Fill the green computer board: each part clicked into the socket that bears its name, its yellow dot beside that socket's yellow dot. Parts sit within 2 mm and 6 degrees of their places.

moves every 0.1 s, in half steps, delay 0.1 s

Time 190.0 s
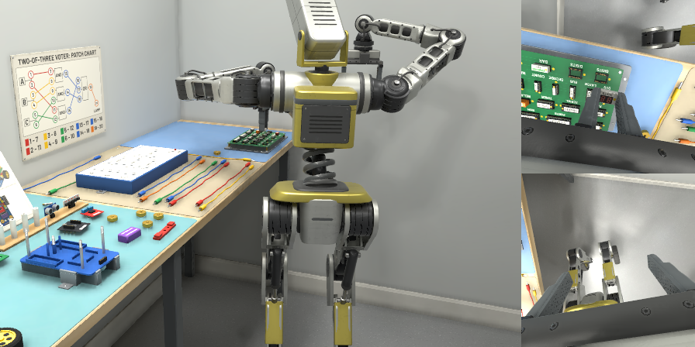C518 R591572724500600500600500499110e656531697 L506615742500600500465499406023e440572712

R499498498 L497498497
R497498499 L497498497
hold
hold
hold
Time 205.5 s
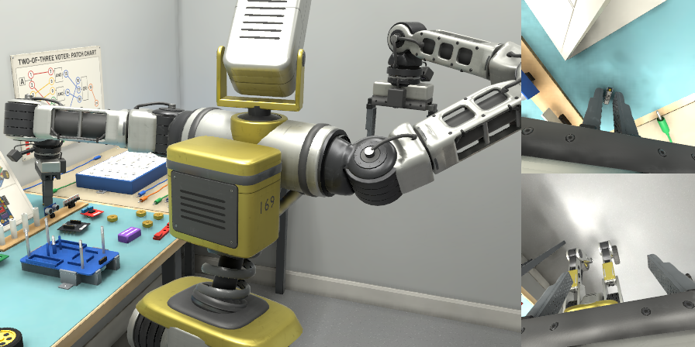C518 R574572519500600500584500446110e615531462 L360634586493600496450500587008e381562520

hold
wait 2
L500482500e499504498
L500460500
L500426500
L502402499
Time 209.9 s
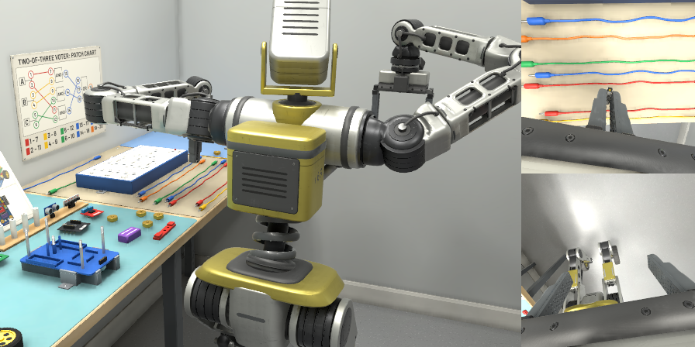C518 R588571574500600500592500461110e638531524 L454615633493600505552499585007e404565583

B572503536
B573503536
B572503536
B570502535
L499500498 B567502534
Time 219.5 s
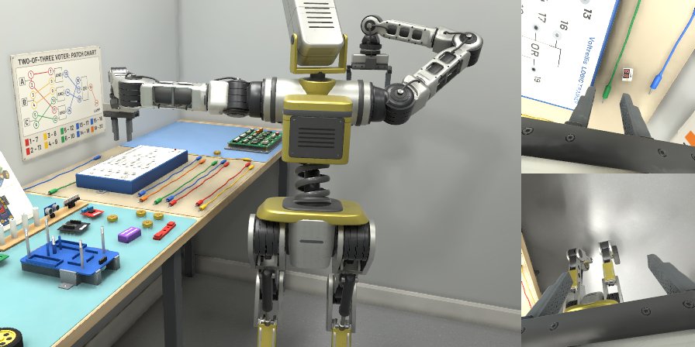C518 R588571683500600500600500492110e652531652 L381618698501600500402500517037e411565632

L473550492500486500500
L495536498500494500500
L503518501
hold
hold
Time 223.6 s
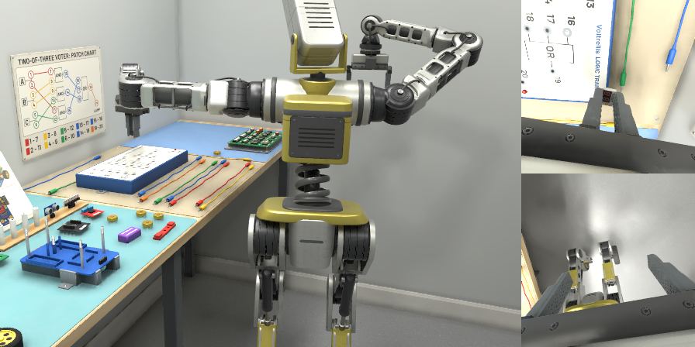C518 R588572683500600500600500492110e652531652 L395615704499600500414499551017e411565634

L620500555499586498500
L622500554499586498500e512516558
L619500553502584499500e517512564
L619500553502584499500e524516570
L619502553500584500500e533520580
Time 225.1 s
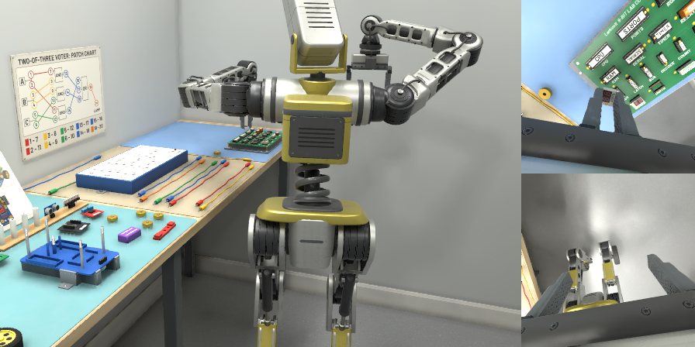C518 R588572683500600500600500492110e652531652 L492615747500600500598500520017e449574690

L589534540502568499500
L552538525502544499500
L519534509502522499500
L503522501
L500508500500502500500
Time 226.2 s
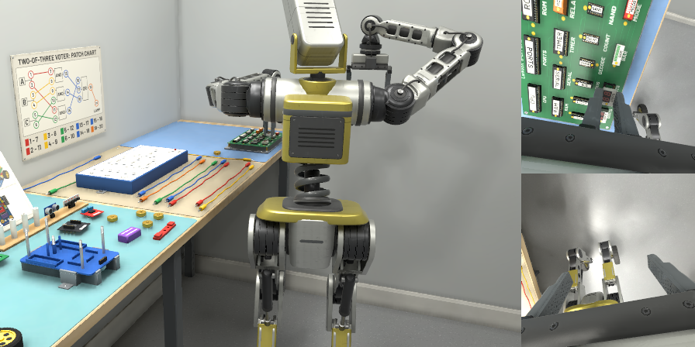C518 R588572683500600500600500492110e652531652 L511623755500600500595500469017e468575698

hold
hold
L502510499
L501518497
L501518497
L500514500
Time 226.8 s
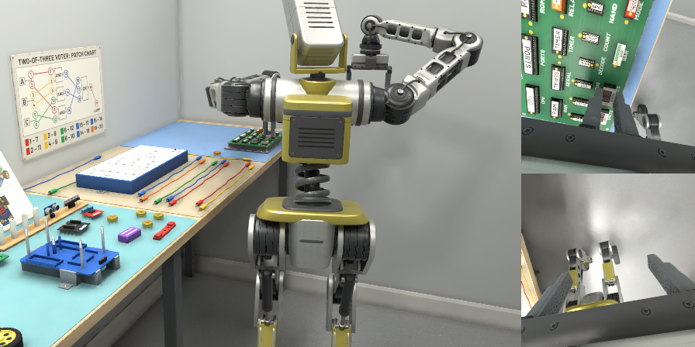C518 R588572683500600500600500492110e652531652 L511625755500600500595500469017e468576697

L500510500
L500508500
L500506500
L500506500
L500506500
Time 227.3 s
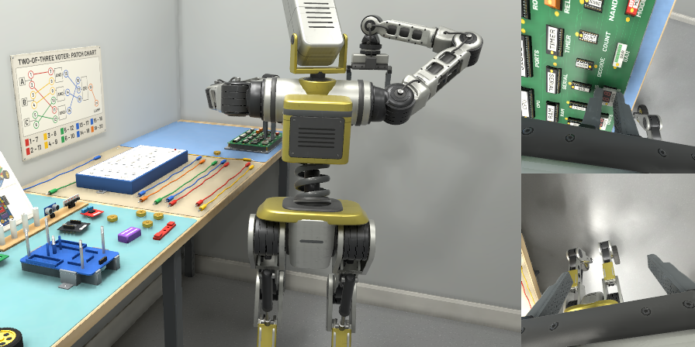C518 R588571683500600500600500492110e652531652 L511628755500600500595500469017e468577697

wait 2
L500518500
L500530500
L500542500
L498550501
L498550501
L497546499
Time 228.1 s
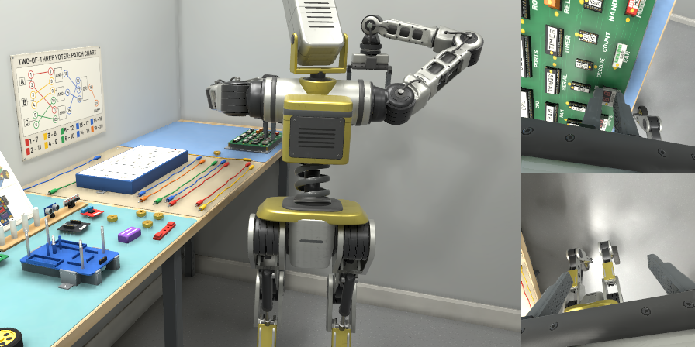C518 R588571682500600501600500492110e652531652 L511628755500600502595500469017e468578697

L497528499
L497512499
L500502500
L500496500
L500494500
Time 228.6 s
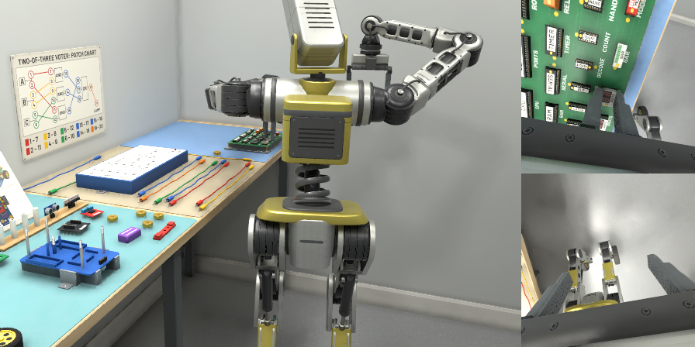C518 R588572683500600500600500492110e652531652 L511628755500600501595500469017e467578697

hold
hold
L500500500500500500500
hold
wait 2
L500500500500500500510
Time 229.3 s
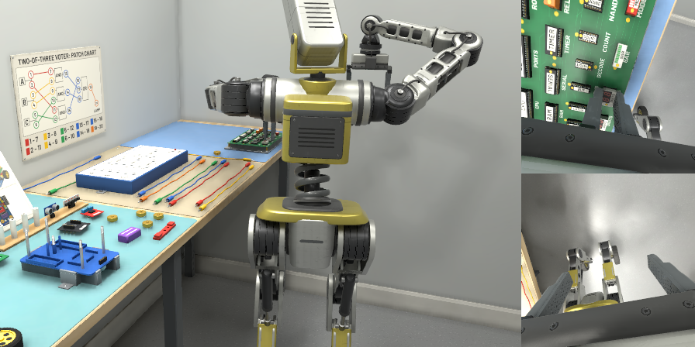C518 R588571683500600500600500492110e652531652 L511628755500600501595500470017e467577697

L500500500500500500507
hold
hold
L500494500
L499478498498502501500
L499454498498502501540
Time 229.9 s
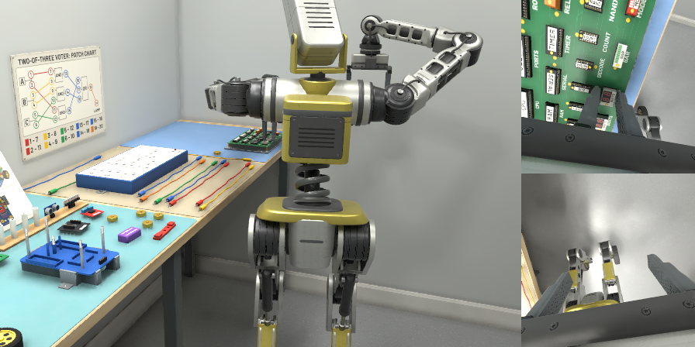C518 R588572683500600500600500492110e652531652 L511628755500600501595500470024e467577697

L497426497498500501540
L489410494500500500540
L478410490
Re498500501 L467422484e470456491
L457442477e457460486
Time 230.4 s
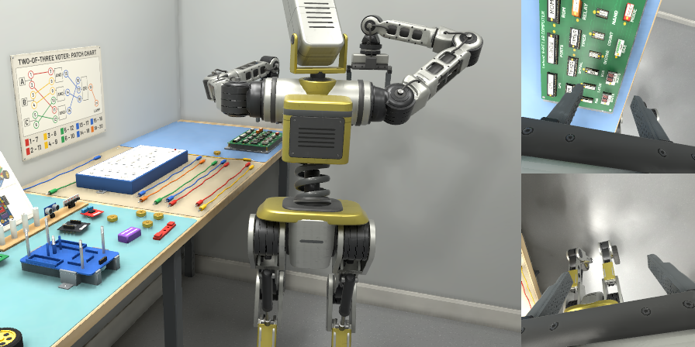C518 R588572683500600500600500492110e652531652 L509609754500600501595500469070e465568697

L455462476
L463482479
L475494487
L489500494
hold
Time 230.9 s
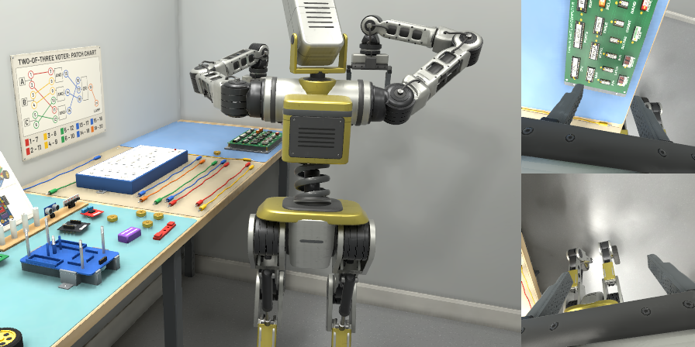C518 R588572683500600500600500492110e652531652 L499599748500600501595500469070e455563694

hold
hold
hold
hold
hold
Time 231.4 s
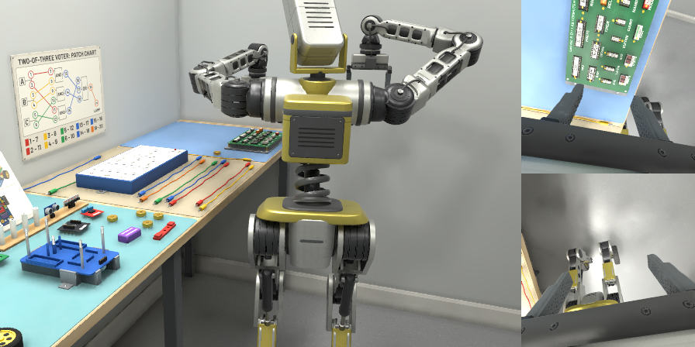C518 R588572683500600500600500492110e652531652 L499600748500600501595500469070e455563693

hold
hold
hold
hold
hold
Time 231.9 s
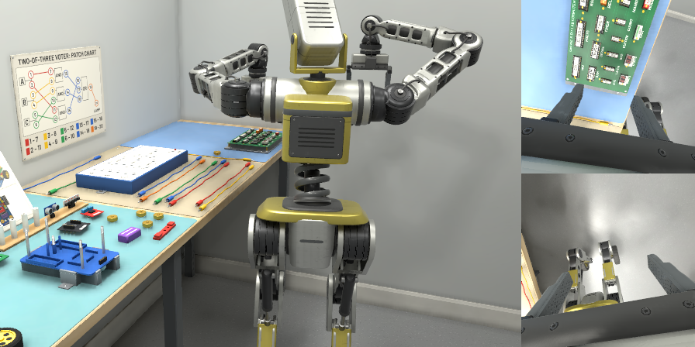C518 R588572683500600500600500492110e652531652 L499600748500600501595500469070e455563693

done
